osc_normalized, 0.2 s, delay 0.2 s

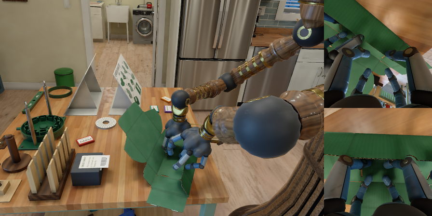R 582 -136 17, -3 -2 -100, 84 55 -3, 54, tips 0 -41 176, 35 1 175, -1 33 174, -36 -2 175. L 578 9 87, 43 -20 -88, -80 36 -48, 69, tips 0 43 178, 44 0 179, 0 -45 179, -45 0 179. Base. Camera 664 789 748, 0 -88 -48, -100 -3 5

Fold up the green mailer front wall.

[0.002, -0.002, -0.002, 0.000, 0.000, 0.000, 0.30, 0.000, 0.000, 0.000, 0.012, 0.005, 0.000, 0.000, 0.013, -0.001, -0.007, 0.001, -0.001, -0.011, 0.114, 0.129, -0.093, 0.184, 0.056, -0.01, 0.000, 0.100, -0.001, 0.067, 0.000, 0.000, 0.000, -0.072, 0.000, -0.072, 0.000, 0.000, 0.000, 0.000, 0.000]
